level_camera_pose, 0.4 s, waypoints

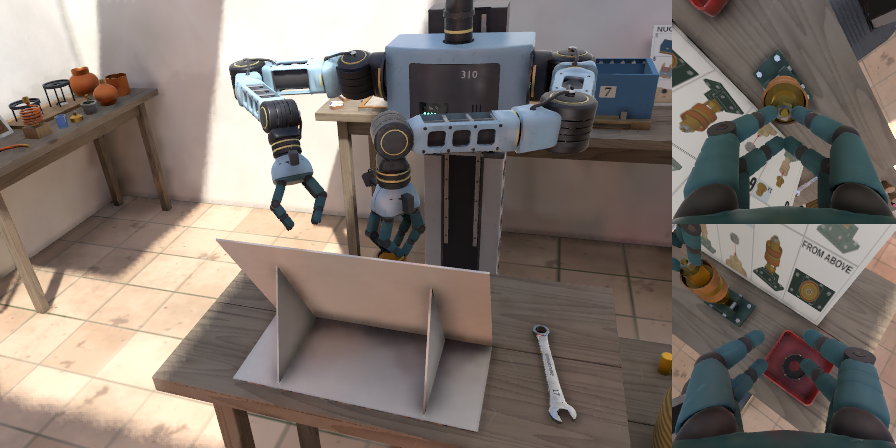R -117 546 983, 15 82 -55, -96 0 -27, 39, tips 19 -28 131, 19 28 131, -19 27 131, -19 -27 131. L 64 559 876, 0 100 0, 86 0 51, 13, tips 19 15 130, 19 -14 131, -19 -6 127, -19 6 127. Base. Camera 1503, -4 50 87, 100 9 0
R471637496515582445404500473039t500500500i500500500m500500500r500500500 L516640469500600500586500551013t500500500i500500500m500500500r500500500 B500500500

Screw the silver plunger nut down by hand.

L518640472500600500532500595021t500503500i500495500m500496500r500504500
